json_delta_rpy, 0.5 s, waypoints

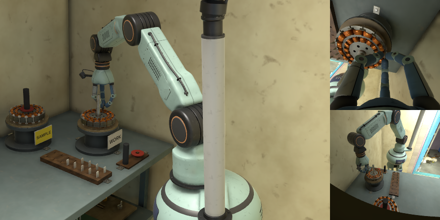R 353 -479 164, -6 6 -100, -66 -75 0, 8, tips 0 -12 147, 8 6 145, -13 7 147. Base. Camera 6 1157 806, 5 -93 -37, -99 -8 7

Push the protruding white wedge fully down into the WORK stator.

{"arm": {"position": {"x": 11.9, "y": -8.7, "z": 15.8}, "rotation": {"roll": 0.5, "pitch": 8.4, "yaw": -20.2}, "grip": 0.14, "thumb": {"thumb_x": 0.0, "thumb_y": -5.7, "thumb_z": -0.3}, "index": {"index_x": 7.0, "index_y": 3.0, "index_z": 1.0}, "middle": {"middle_x": -3.0, "middle_y": 1.7, "middle_z": 0.1}}}
